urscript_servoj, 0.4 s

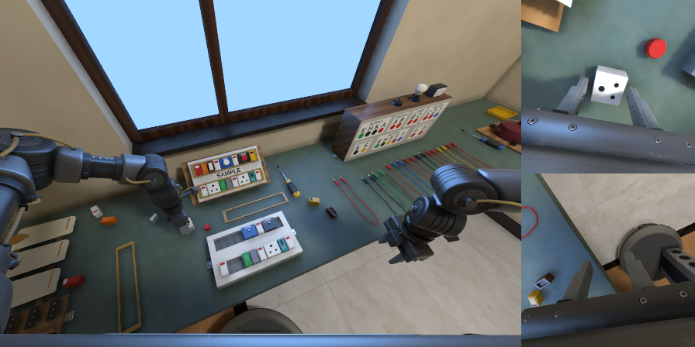R joints 95 63 -121 132 -68 -16 59, 342 -386 121, 0 0 -100, -99 -11 0, 50. L joints 85 36 -123 100 -55 -10 -84, 474 293 31, 0 0 -100, -83 -56 0, 60. Torso joints 790. Base. Head 0 48. Camera 129 0 704, 67 0 -74, 0 -100 0
servoj([1.6551, 1.1078, -2.1112, 2.3049, -1.1905, -0.2765, 1.0239]) # right
rq_move(140) # right
servoj([1.4902, 0.6332, -2.1515, 1.7477, -0.9562, -0.1669, -1.4686]) # left
rq_move(116) # left
set_torso([0.790])
set_base([0.000, 0.000, 0.0000])
set_head([0.0014, 0.8373])

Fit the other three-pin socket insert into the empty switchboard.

servoj([1.4852, 0.6307, -2.1517, 1.7409, -0.9541, -0.1671, -1.4718]) # left
rq_move(165) # left
set_base([0.000, 0.000, -0.0001])
set_head([-0.0002, 0.8373])
